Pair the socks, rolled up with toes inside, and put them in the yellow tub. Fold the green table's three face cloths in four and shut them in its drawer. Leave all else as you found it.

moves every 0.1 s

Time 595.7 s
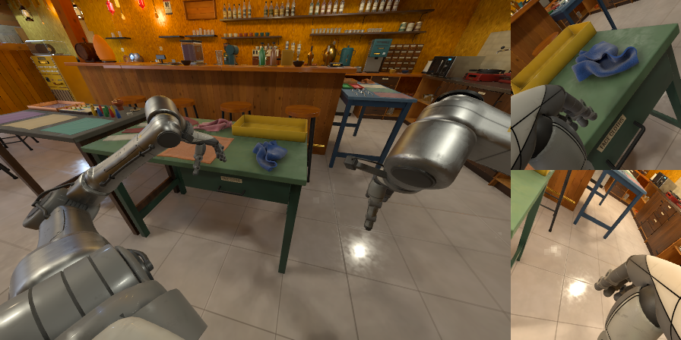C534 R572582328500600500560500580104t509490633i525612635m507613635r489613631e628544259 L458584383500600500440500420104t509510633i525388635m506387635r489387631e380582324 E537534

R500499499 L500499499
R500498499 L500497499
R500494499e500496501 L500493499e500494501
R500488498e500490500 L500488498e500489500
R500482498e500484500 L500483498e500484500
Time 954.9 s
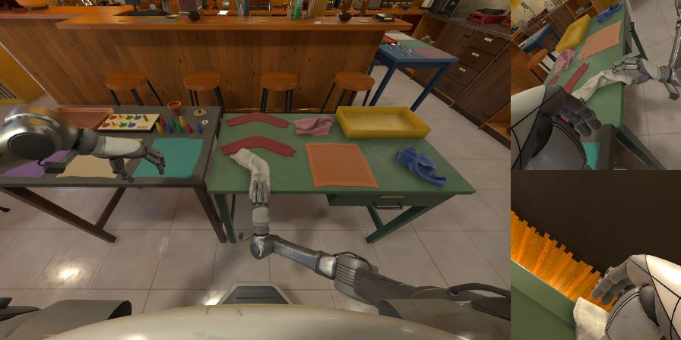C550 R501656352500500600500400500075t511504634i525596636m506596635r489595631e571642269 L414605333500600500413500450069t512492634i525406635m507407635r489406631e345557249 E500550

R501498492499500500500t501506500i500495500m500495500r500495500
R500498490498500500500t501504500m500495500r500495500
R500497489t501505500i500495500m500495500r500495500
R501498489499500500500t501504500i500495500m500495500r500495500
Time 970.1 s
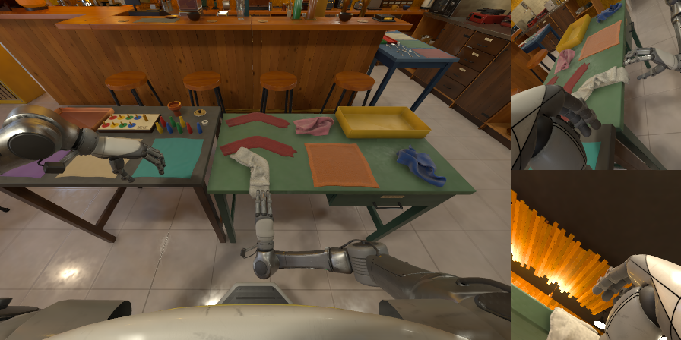C550 R505657339499510600500400510091t510498634i525605636m507605636r488606632e582636278 L414605333500600500413500450069t512492634i525406635m507407635r489406631e345557249 E500550

R501510512510500500500e483505499
R501504518506500500500t500499500
R501501523503500500500
R501499526501500500500
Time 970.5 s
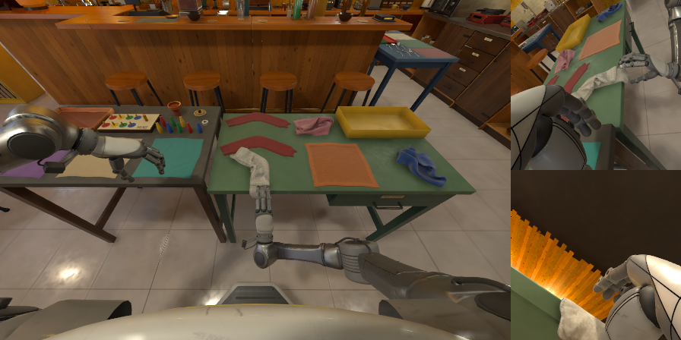C550 R505658347499501600500400501095t510495634i525607636m507607636r488607631e576637279 L414605333500600500413500450069t512492634i525406635m507407635r489406631e345557249 E500550

R501499525501500501500
R500499521
R500499516501500500500
R501499508
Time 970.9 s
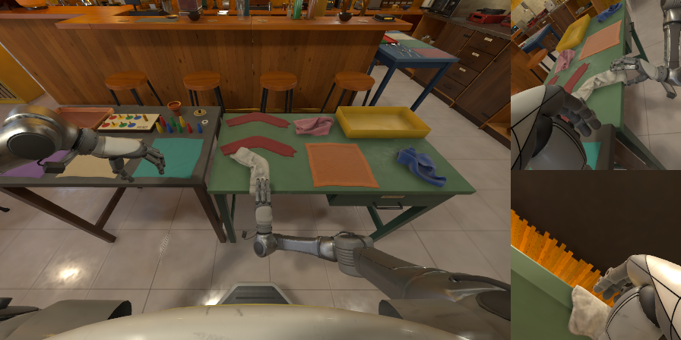C551 R505658355499500600500400500096t510495634i525607636m507607636r488607631e573636283 L414605333500600500413500450069t512492634i525406635m507407635r489406631e345557249 E500550

hold
hold
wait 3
R501498499t500502500r500497500
R501497498t500507501i499496501m499498500r500495500
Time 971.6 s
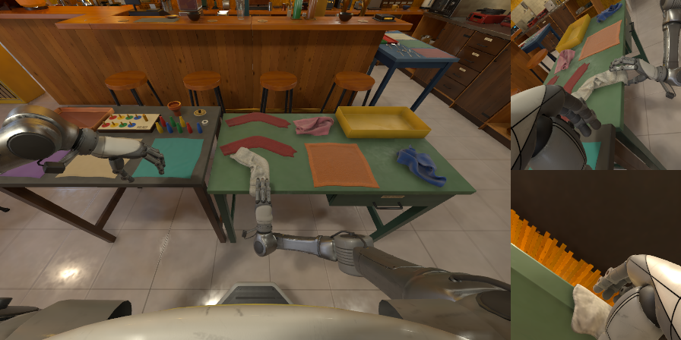C551 R505658355499500600500400500095t510496634i525607636m507607636r488607631e573636283 L414605333500600500413500450069t512492634i525406635m507407635r489406631e345557249 E500550

R501496498t500501500i500498500r500498500
R500496497t500502499i500497499m500496499r500498500
R500496497m500496500r500497500
R501497496t500502499i500497499m500495500r500496500
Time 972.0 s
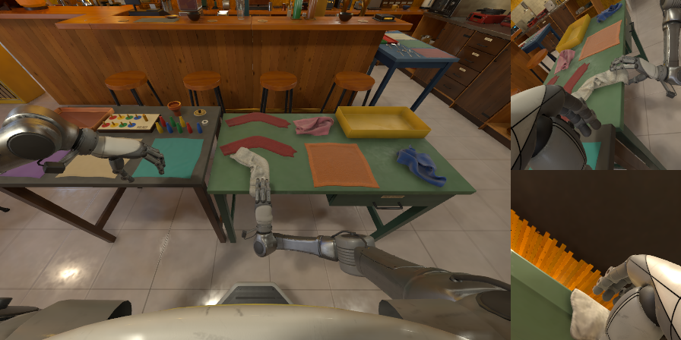C551 R504657355499500600500400500087t510500634i525603635m506603635r488603631e574635283 L414605333500600500413500450069t512492634i525406635m507407635r489406631e345557249 E500550

R501497496t501504500i500495500m500495500r500495500
R501497495t501506500i500494500m500495500r500495500
R501497495i500497501m500499500r500495500
R501497494499500500500t500510501i500494501m500497500r500495500
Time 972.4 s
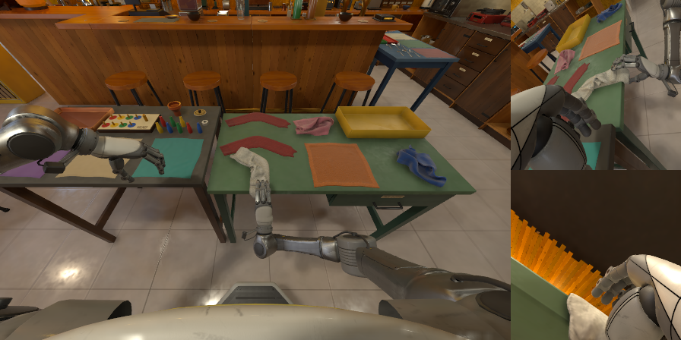C551 R505656353499500600500400500076t511505634i525598635m506597635r489596631e575635283 L414605333500600500413500450069t512492634i525406635m507407635r489406631e345557249 E500550

R501497492t500502500i500496500m500497500r500498500
R501498491499500500500t501504500m500495500r500496500
R501499490499500500500t500502500i500497500m500495500r500495500
R501498490t501504500i500495500m500495500r500495500
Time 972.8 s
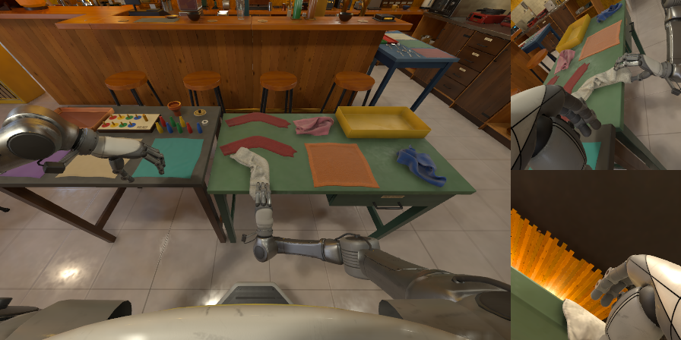C551 R505655350499502600500400502066t512510634i525593636m506593635r489591631e577636282 L414605333500600500413500450069t512492634i525406635m507407635r489406631e345557249 E500550

R501498490499500500500t501504500m500495500r500495500
R501498492498500500500t501504500i500496500m500495500r500496500
R500498494t501504500i500495500m500495500r500495500
R500497496498500501500t501504500i500495500m500495500r500496500
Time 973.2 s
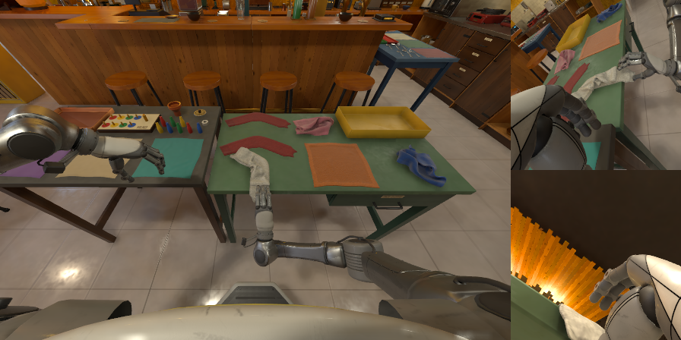C550 R505655347499504600500400504056t513515634i525587636m506586635r489585631e579636280 L414605333500600500413500450069t512492634i525406635m507407635r489406631e345557249 E500550

R501497497498500500500t501504500i500495500m500495500r500495500
R501497497498500500500t501504500i500495500m500495500r500495500
R501496497498500500500t501504500i500495500m500495500r500495500
R501496497498500500500t501504500i500494500m500495500r500496500
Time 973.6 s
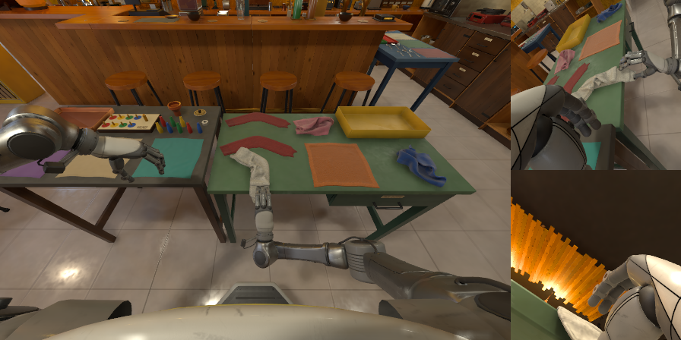C551 R504654346499508600500400508044t514520634i525580636m506580635r489579631e580636279 L414605333500600500413500450069t512492634i525406635m507407635r489406631e345557249 E500550

R501496498498500500500t501504500i500494500m500495500r500496500
R501496498498500500500t501504500i500495500m500495500r500496500
R501496498497500500500t501505500i500495500m500495500r500495500
Ri500496500m500495500r500495500
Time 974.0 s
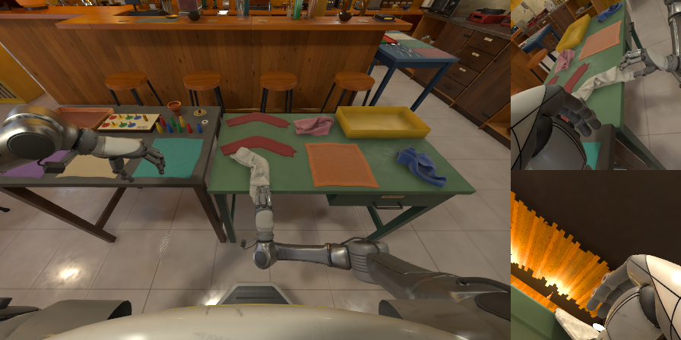C551 R505653345500512599499401512033t514525634i525573636m506574635r489574631e582636279 L414605333500600500413500450069t512492634i525406635m507407635r489406631e345557249 E500550

R500498499498500501500t501505500i500495500m500495500r500495500
R501499499i500495500m500495500r500496500
R501499499499500500500t501505500i500495500m500495500r500496500
R501500499499500500500i500496500m500496500r500496500
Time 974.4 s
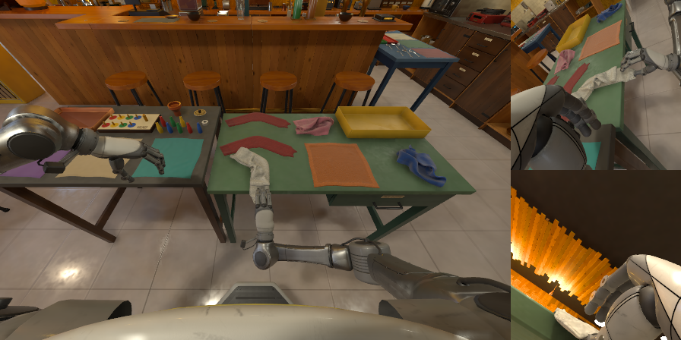C550 R505653345499514599500401514021t515530634i525567636m506567635r489568631e583636279 L414605333500600500413500450069t512492634i525406635m507407635r489406631e345557249 E500550

R501500499498500500500t501505500i500496500m500496500r500495500
R501500498498500500500i500496500m500496500r500495500
Rt501504500i500495500m500495500r500495500
R501500499499500500500t501504501
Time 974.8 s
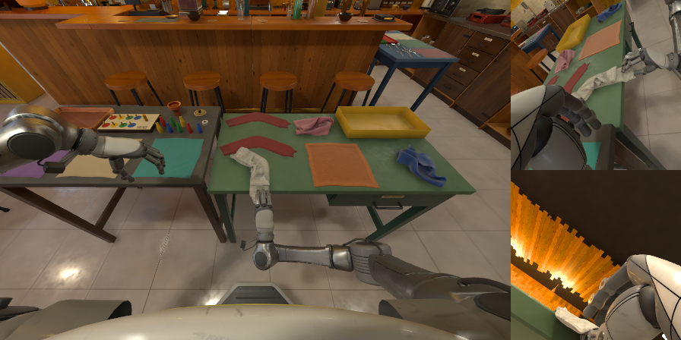C550 R505653345499516599500401516011t516535634i525562636m506562635r489562632e583636278 L414605333500600500413500450069t512492634i525406635m507407635r489406631e345557249 E500550

Ri500496500m500496500r500496500
R501500499499500500500t501505500i500494500m500495500r500495500
R500500499t501506500i500493500m500495500r500494500
Rt501506500i500493499m500495500r500494500
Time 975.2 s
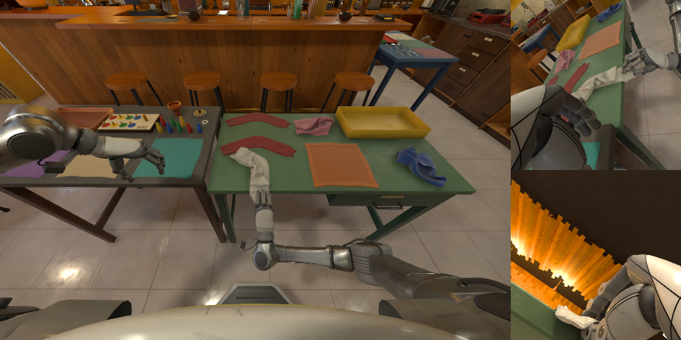C550 R505653345500518598500402518000t517540635i525556636m506556636r489556632e584636278 L414605333500600500413500450069t512492634i525406635m507407635r489406631e345557249 E500550

Rt501506500m500494500r500495500
Rt501508499i499496499
Rt501509497i499495498m500497498
Rt502517494i497490496m500495496
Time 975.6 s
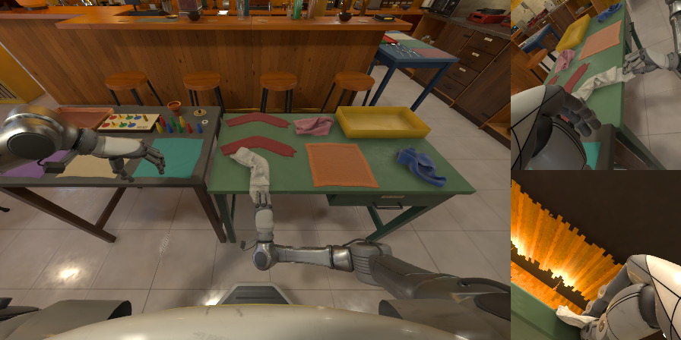C550 R504653345500518598500402518000t517540636i525554636m506554637r489552632e584636278 L414605333500600500413500450069t512492634i525406635m507407635r489406631e345557249 E500550

Rt503524491i497488495m500493495
Rt503525492
Rt503525492
Rt503524492
Rt503524491
Rt503524491
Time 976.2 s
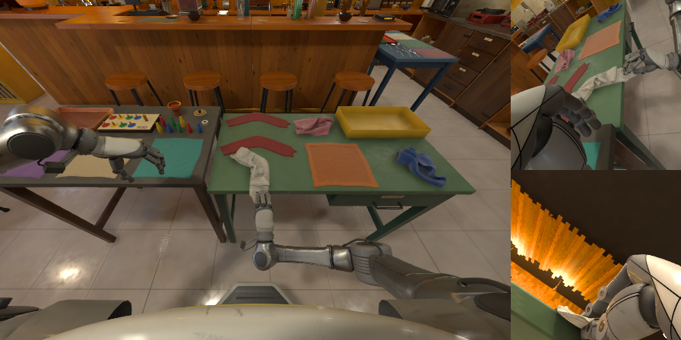C550 R504653345500518598500402518000t517540636i526552635m507553635r489551632e584636278 L414605333500600500413500450069t512492634i525406635m507407635r489406631e345557249 E500550

R501499499499500500500t503524491
R501497499496500500500t503524491
R501494500493500500500t503524491e507497502
R502492500490500500500t503524491e509496502
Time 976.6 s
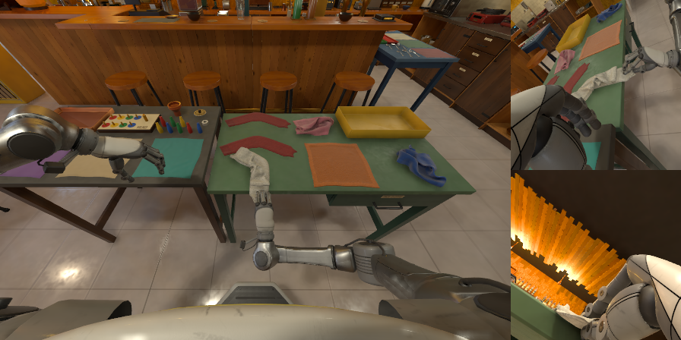C550 R505652345500525597500403525000t517540636i526552635m507553635r489551632e585636278 L414605333500600500413500450069t512492634i525406635m507407635r489406631e345557249 E500550

R501491500488500500500t503524491
R501489501485500500500t503524491
R501488502484500501500t503524491
R501489502483500501500t503524491
